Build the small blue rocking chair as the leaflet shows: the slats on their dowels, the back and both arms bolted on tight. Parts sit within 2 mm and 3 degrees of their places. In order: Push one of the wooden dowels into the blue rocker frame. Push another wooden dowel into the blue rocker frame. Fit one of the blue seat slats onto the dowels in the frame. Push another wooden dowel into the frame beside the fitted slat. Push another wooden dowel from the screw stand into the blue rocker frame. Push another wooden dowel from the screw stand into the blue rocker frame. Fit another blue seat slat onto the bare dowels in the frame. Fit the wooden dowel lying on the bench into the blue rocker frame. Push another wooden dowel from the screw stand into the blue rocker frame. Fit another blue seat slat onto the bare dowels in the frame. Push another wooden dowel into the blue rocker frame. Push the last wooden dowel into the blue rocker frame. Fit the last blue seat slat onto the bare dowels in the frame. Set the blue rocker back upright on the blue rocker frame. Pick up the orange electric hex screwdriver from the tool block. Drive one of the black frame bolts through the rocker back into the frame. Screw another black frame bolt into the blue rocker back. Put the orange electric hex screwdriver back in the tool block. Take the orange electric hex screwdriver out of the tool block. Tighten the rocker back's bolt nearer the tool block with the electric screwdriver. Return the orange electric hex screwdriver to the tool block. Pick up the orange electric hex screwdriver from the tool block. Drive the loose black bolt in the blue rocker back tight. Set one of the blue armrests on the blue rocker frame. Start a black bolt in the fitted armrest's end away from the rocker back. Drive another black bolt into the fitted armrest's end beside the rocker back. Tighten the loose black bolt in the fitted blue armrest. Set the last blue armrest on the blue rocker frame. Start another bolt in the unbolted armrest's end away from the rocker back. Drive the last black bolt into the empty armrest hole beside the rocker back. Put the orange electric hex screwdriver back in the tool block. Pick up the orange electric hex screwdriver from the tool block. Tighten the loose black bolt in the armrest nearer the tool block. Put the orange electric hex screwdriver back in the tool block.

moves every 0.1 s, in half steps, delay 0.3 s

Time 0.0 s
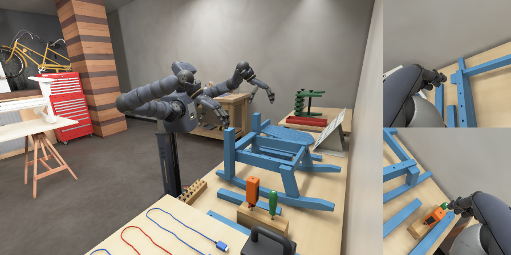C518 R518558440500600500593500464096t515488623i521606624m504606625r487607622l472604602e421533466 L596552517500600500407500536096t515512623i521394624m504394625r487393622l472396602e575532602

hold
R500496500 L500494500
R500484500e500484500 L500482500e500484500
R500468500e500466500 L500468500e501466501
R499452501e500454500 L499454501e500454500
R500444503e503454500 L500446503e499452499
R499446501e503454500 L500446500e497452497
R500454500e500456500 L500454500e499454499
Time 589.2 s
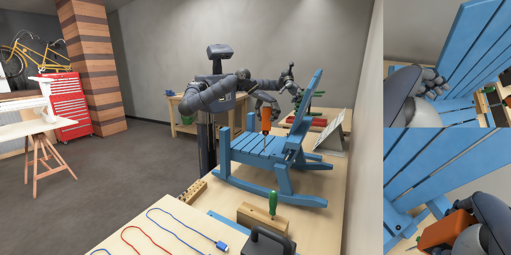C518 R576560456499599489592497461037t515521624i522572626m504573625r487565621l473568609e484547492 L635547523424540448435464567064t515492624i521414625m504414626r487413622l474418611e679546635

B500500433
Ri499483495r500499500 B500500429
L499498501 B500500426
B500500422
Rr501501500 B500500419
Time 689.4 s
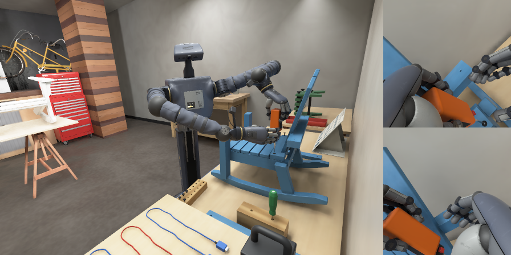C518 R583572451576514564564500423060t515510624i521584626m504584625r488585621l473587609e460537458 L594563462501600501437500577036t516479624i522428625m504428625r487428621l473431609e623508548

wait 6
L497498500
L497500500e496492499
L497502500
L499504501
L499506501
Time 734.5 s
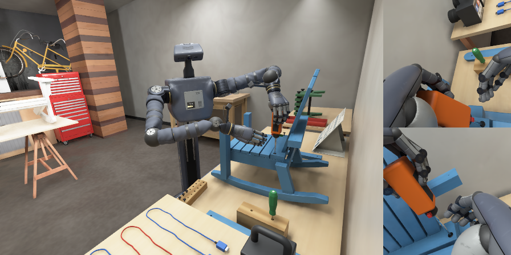C518 R576584468578543545550500413064t515507624i521586625m504587625r488587621l472589609e447577468 L593566463501600499498501600032t492477621i522436624m508425625r488426622l473431609e629515560

Lt530478498i499503499r500505499
L503496503504488499500t533479499i499501500
Lt535479499r500504499
Lt535479499
L503498503501498499500t535480499
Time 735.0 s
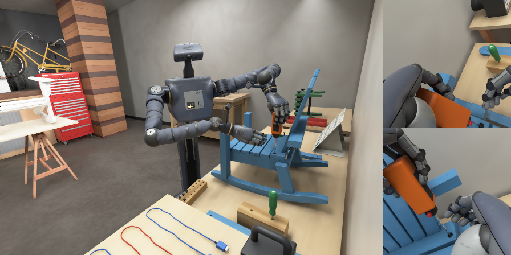C518 R576584468578543545550501413064t515507624i521586625m504587625r488587621l472589609e447577468 L592566462501600498479502598030t488476619i522437624m509424625r487426622l473431609e628513557

L501498504501512499500m494512497
L500498506501522499500r500503500
L501500504501526499500r500502500
L501500504501526499500t530478497
L500500503501526499500t529475495i498507498m496513496r501502500
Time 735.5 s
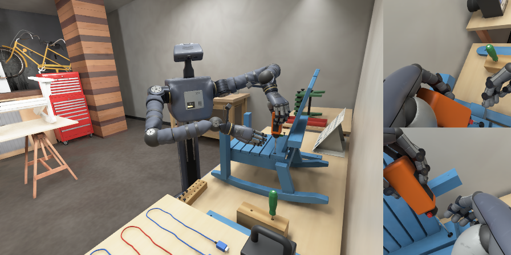C518 R576584468578543545550500413064t515507624i521586625m504587625r488587621l472589609e447577468 L593566463501600499488501599034t494477621i522435625m508423626r487427622l473431609e628514559

L500500503499520499500t527472493i498510497m497514496
L500500500499508499500t525469491i498512496m498515495r500502500
L500500500500498500500t523466489i498515495m498516495r500502500
Lt522465489i498516495r500503499
Lt521465488i498517495m498517495
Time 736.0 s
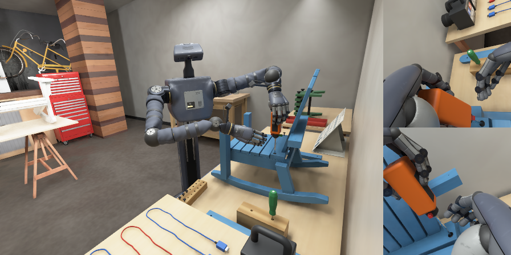C518 R576584468578543545550500413064t515507624i521586625m504587625r488587621l472589609e447577468 L593566464502600499515501599037t503479623i522431625m506423626r487429622l473431609e629517561

R506492494500500497500t500499500i500501500l500501500
R514480483503498492500 Lt521466489i498516495m498516495r501502500
R520472475506498489500e511478489 Lt521467490r501501500
R521470470507498487500e514476489 Lt520468491i498515496
R523468472508500486500e518478490 Lt520469491i498514496
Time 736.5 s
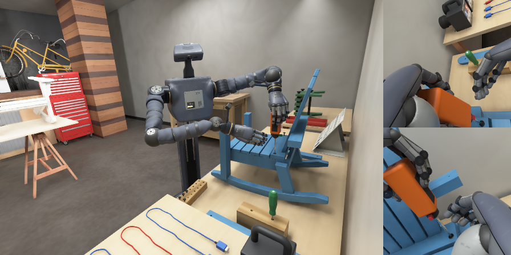C518 R577582466579541546550500414065t515507624i521587625m504587625r488587621l472589609e448577467 L593566464502600499515500599037t503478623i522431625m506423626r487430622l473431609e629517561

R524468473508500486500e518478490 Lt520470491m498515495
R525474477508498489500e523480491 Lt520471492
R530478482507498490500e527486496 Lt519471492e499492501
R533488496504500493500e530498504
R533500510
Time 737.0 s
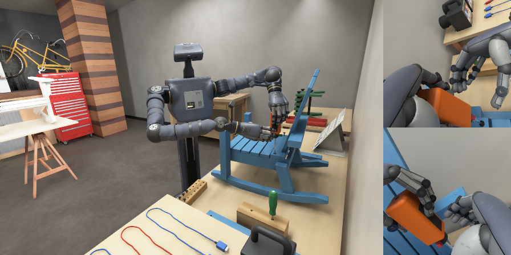C518 R584574459582528550552500414065t515507624i521587625m504587625r488587621l473589609e452570464 L593566464502600499515500599037t503478623i522431625m506423626r487430622l473431609e629517561

R531508517
R530510518
R530508518
R531508520 Lt518471492
R530510518
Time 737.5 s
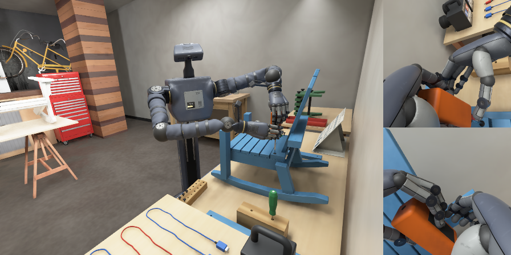C518 R592573461583524550552500414065t515507624i521587625m504587625r488587621l473589609e461572466 L593566464502600499515500599037t503478623i522431625m506423626r487430622l473431609e629516561

R530508518
R521506513
R510502507
Lt517471492i499514496
hold
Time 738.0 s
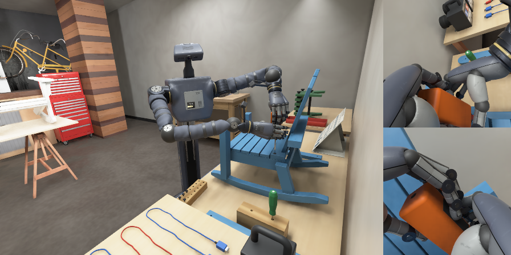C518 R600576466583524550552500414065t515507624i521587625m504587625r488587621l473589609e468575470 L593566464502600499515500599037t503478623i522431625m506423626r487430622l473431609e629516561

R500500500
Rt502518500i500486500m500487500
Rt502524501i502492502m499491503
Rt504536495i502481498m499491503 Lt516471492
Rt506539487i501481497m499491503
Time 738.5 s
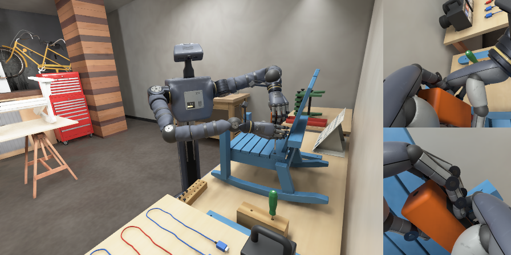C518 R600576466583524550552500414061t515509624i521585625m504585625r488587621l473589609e469575471 L593566464502600499515500599037t503478623i522431625m506423626r487430622l473431609e629516561

Rt506540482i500482496m500488500
Rt505538480i499482495m501487499
Rt504537479i499483494m501486497
Rt503536479i499483494m501486497
R499496493499500499500t502536478i499483493m501485495
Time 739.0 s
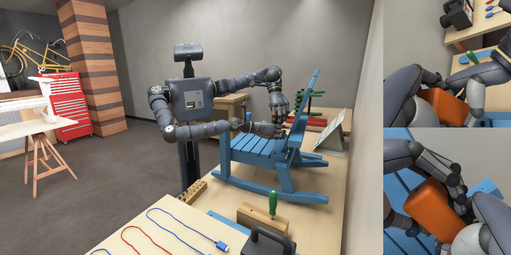C518 R600576467583524550552501414018t519535622i523568624m503567628r488587621l473589609e469576471 L593566464502600499514501599036t502478623i522431625m506422626r487429622l473431609e629516561

Rt501536477m501484494 Lt516471492m499516495
hold
hold
Rr500503500l500509496
R496496493
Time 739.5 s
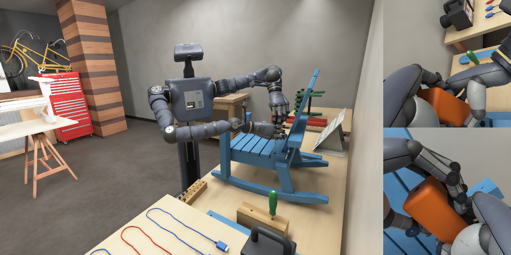C518 R601576467584523550551501414013t519536619i525564621m504562628r488587621l473589609e469577472 L593566463501600499514501599036t502478623i522431625m506422626r487429622l473431609e629516561

Lt515470492i498515495
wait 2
Rm501487495 L499500501
Lt515469491i498517495
Lm499517495r501503499
Lt514468491
hold
Lm498517495
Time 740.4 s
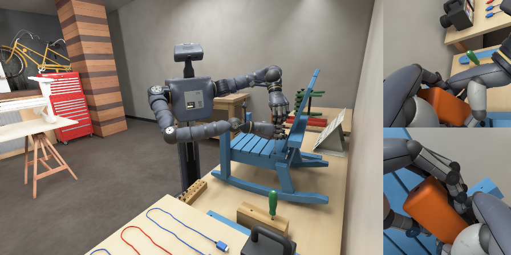C518 R601576467584523549550501413013t519535619i525564621m505562628r488590621l473594607e469578473 L593566463502600499514501599036t502477622i522430625m507422626r487429622l473431609e629516561

hold
Lt511476495i499513497m498513497r500502500
Lt504492499i500504499m500505499r500501500
Lt500501500i500499500m500499500r500499500l500499500
Lt500502500i500498500m501498500r500498500l500497500
Lt501504500i500497500m500497500r500497500l500496500
Lt501505500i500497500m500496500r501496500l500495500
Lt506512501i499490500m498490499r501489499l500488500
Lt509509502i498489500m498490499
Lt510506502m498490499r501490499
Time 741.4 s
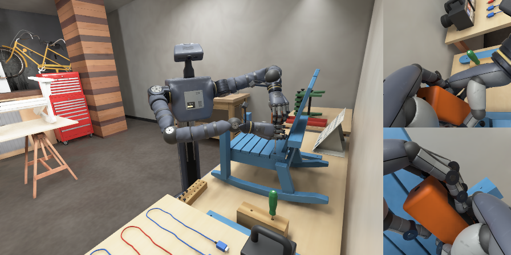C518 R601576467584523549550502413013t519536619i525564621m505562628r488590621l473594607e469578472 L593566464501600499513501599044t502481622i523426625m507419626r486425622l473427609e629516561

Lt507502501i499498500m497491499r501498500l500496500
Lt505500500m497492499r500501500
Li500502500m496492500
Lr500502500
hold
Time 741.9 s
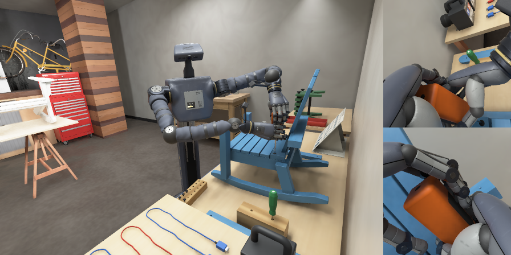C518 R600576466584523550550502414012t519536619i525565621m505562628r488590621l473595607e469577472 L593566464501600499513501599061t513490624i521416625m504412624r488415621l473415610e629516561

hold
Lm499495501
L500502497500506500500
L501502499500514500500
L500502500501522501500m500495501
L500500500501530501500m501495502
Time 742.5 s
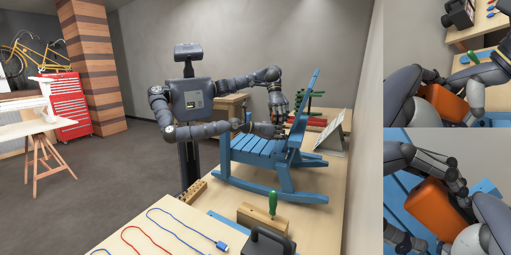C518 R600576466584523550551502414012t519536619i525565621m505562628r488590621l473595607e469577472 L593566464501600499513501599061t515489624i521417625m503411624r488417621l473415610e629516561

L499500499501534501500m501496502
L496500499501536501500
L496500499501536501500m502496501
L497502500501536501500
L497502500501532501500m502497500
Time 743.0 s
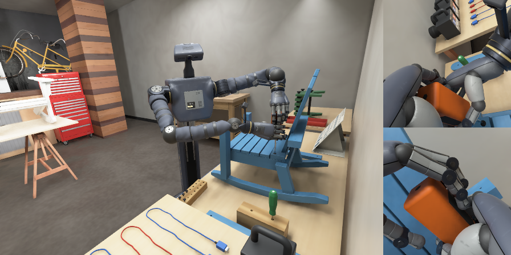C518 R600576466584522550551502414012t519536619i525565621m505562628r488590621l473595607e469577472 L594565464501600499536501593061t515489624i521417625m502411626r487417621l473415610e630518561

L497502500503526500500m502498500
L497500500500516500500
L497500500500508500500
hold
Lm501499499
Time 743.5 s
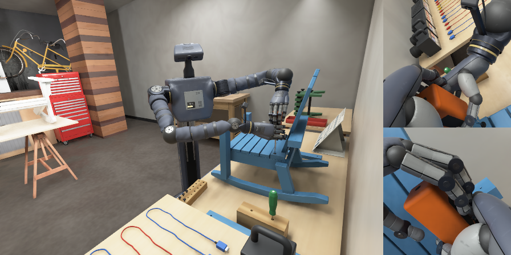C518 R600576466584522550551502414012t519536619i525565621m505562628r488590621l473595607e469577472 L594565464500600500559500580061t515489624i521417625m504410626r488417621l473415610e630521559

hold
Lt500491500i500509500m500507499r500508500l500507500
Lt500488500i500512500m499512500r500512500l500510500
Lt500488500i500512500m499512500r500512500l499510500
Lt500491500i500498500m499512500r499500500l499509500
Lt500498500m500511500r500497500l500503500
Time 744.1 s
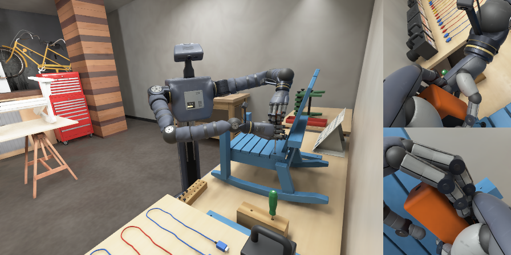C518 R600576467584523550551502414012t519536619i525565621m505562628r488590621l473596607e469577472 L593565464500600499561501579049t515483624i521422626m505416625r488423622l473421610e630521558

Lt501487497i500510498m500502499r500503499
Lt503471490i499522495m500506497
Lt505459482i499528493m500511496r501506499
Lr501506499
Lt505460482i499528492m501514496l500502500
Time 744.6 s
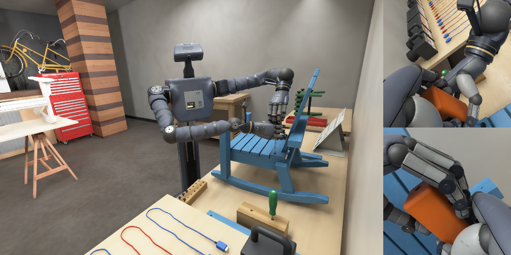C518 R601576467584523550551502414012t519536619i525565621m505562628r488590621l473596607e469577472 L593565464500600499561501579036t515475624i521424625m504424625r487425622l473427610e630521558

Li499529492
hold
Lt505462483i499528492
R497496497494498500500 L500500500t504464485i498526493m501513497
R499498499493498501500 L503502506499498501500t504465486i498525494
R501498501492498503500 L506502508496498504500t504467487i497524494m500512497
R503498503490498504500 L507502510494500503500t504468488i498523494
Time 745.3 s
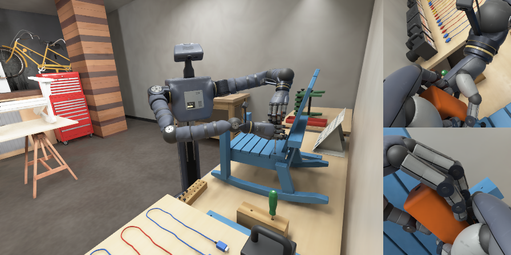C518 R601576467583523550551502414012t519536619i525565621m505562628r488590621l473596606e469577472 L593565464500600499561501579035t515474624i523425626m504424625r488425622l473429610e630521558

R501498501490498504500 L507504507496500501500t504469489m500511497r500505499
Lt504471489i498522495
R497498494 Li498521495m501510497
Lt503471490
Lt504470489
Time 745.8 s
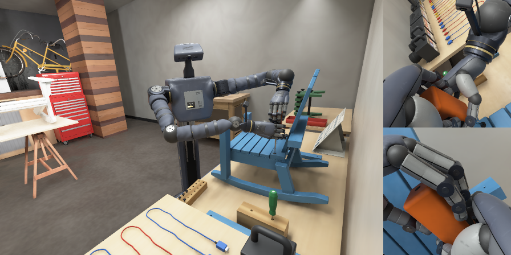C518 R601576468583527549551500414012t519536619i525565621m505562628r488590621l473596606e470576472 L595565466497600496561505579036t515475624i522425626m504424625r487425622l473429610e631522562

R496500496 L500506500t504467487i499523494m501511497
R496502496 L500514500
R497504494 L500520500e500498503
L503524500m500511497
R500506494 L504524499
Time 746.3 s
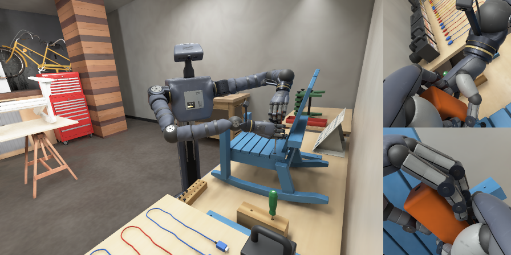C518 R601576468583527549551499414012t519536619i525565621m505562628r488590621l473596606e470576472 L594565466497600495561505579035t515475624i522425626m504424625r487425621l473429610e631523562

hold
R500504494 L506520497t504466487i498523494m500510498
R499500496 L504510499
R499498496 L504506499
L506502497t510466487m500512497r500507499
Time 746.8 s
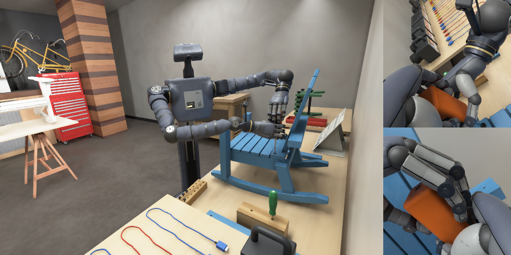C518 R601577468584527548550499413012t520536619i525565621m505562628r488590621l473596606e470578473 L594565466498600495562506579035t512475623i522426625m504424625r487424621l473429610e631522562

R492498497 Lt515466488i498521495r499508499
Rt499529480i498489496l499502499 L511500497500492500500t519469490i498517495m498512497r498504499
Ri498489495r499504501l499502499 Lt524473493i498512497m497512497r498504500
Rt500528479i497488495r499506501 Lt521476495i497511497m497510498
Rt500528478i497487494r499507501l499502499 Lt520479496i497511497
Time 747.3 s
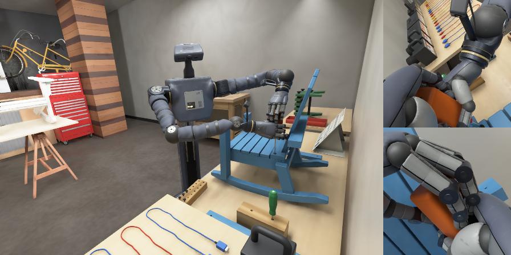C518 R603577468583527550552499414000t520547616i524559619m505558626r488588621l473598606e471576472 L593565466497600496564505576033t497474621i523431625m507421626r489414622l473429610e631522562

Rt499515491i499494498m500495499r500503500l499501500 Lt520480496i497511497r499503500
R489498492496504501500t501500500i501500500m500499500r500499499l500499500 Lm497511497
Rt500499500i501502501m500501500r500501499l501500500 Lt520478495i497513497m497512497
Rt500499500i500503501m500502499r500503500 Lt521474493i497515496m497513497r499505500
Rt499498500i500503501m500503499r500505500l500502499 Lt521471491i497517495m497514496r499506500
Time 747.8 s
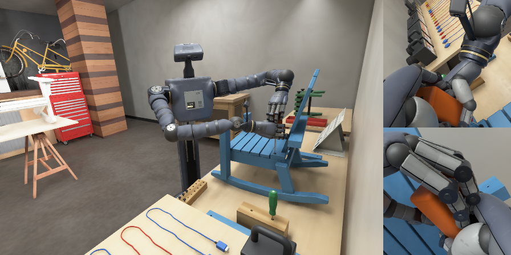C518 R602577469582527551553499415000t520545616i525559618m505559627r488589622l472599605e471575471 L593565466497600496564505577034t498474621i523429625m507420626r489413621l473429610e631522562

Rt498489503i500509503m500511499r500510500l499505497 Lt522470491
R492498494t496471506i500523505m500522498r500518499l500505497
Rt495460505i497529504m500529497r500518499
R492498494t496473504i494531501m499519499r500518498l499505497
R480496489t498489501i493524497m499506500r500506499l499503498 Lt523470491i498514496m497512497
